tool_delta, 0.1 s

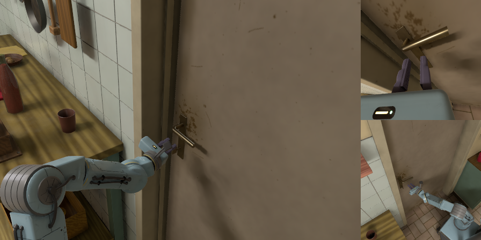R 15 658 815, 62 0 79, 75 32 -58, 21. Base. Camera 1660, 4 56 83, 100 -7 0

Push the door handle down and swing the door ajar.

R540505505499500517500 B500500500
